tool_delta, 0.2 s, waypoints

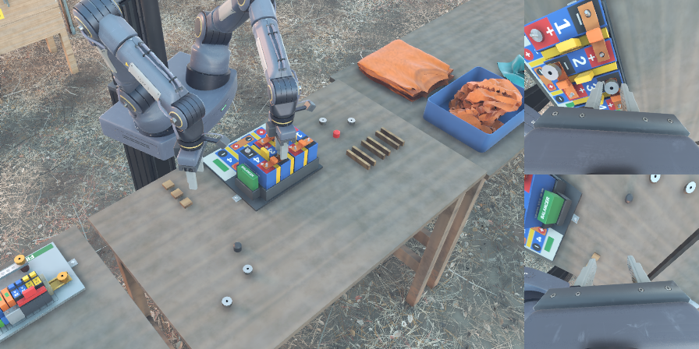R -176 998 951, 1 100 0, -17 0 -99, 57. L 59 1060 1117, 0 100 0, 31 0 -95, 32. Base. Camera 1213, 0 72 69, 100 0 0

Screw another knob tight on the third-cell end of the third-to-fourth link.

R500500500 L501499500500500481500 B500500500
